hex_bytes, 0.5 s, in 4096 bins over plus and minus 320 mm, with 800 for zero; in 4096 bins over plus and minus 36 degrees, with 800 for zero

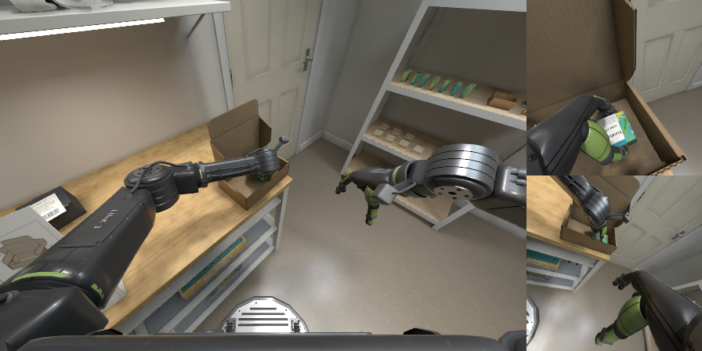R 236 388 250, 3 100 -8, -34 8 94, 91, tips 15 -6 124, 24 100 126, 6 99 125, -10 40 66, -21 40 59. L 5 535 512, 31 91 28, 73 -4 -69, 57, tips 15 -11 124, 23 -83 126, 7 -83 125, -10 -43 56, -22 -42 51. Base. Head 0 48. Camera 1422, 0 74 67, 100 0 0

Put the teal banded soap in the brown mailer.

8008008008008008000E78008008008008008008008008008008008008008008007FE7FA7FC800800800908800800800800800800800800800800800800800800800800800800800800
